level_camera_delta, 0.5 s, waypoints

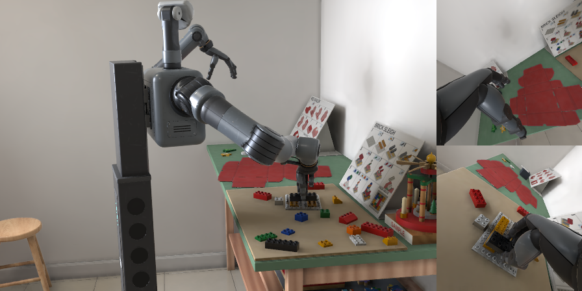R 287 572 1800, 1 100 0, 11 0 99, 25, tips 16 24 123, 25 66 125, 6 66 124, -14 43 57. L 9 182 2346, 0 100 0, -96 0 -27, 96, tips 17 13 122, 29 -106 123, 6 -107 125, -18 -107 121. Base. Camera 629, -1 21 98, 100 3 0

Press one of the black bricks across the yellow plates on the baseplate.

R500511500500502504485t506540483i498478492m500482492r500500500 L500500500 B500500500
